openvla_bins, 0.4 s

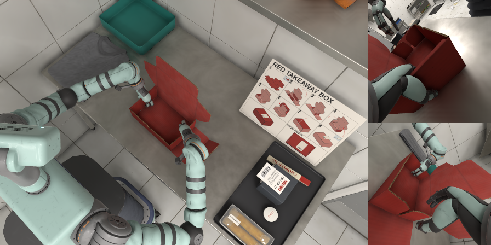R 11 45 1136, 13 12 98, -40 -90 17, 45, tips 13 11 104, 18 68 105, 4 68 105. L -185 -92 1311, -7 34 94, -76 -63 17, 4, tips 13 -31 103, 18 -47 104, 3 -49 103. Base. Camera 1185, 1 -40 -92

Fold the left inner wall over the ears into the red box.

137 138 125 123 108 181 176 128 125 128 128 132 128 128 132 128 128 128 128 128 128 128 2 128 128 128 128 128 128 128 128 128 128 128 128
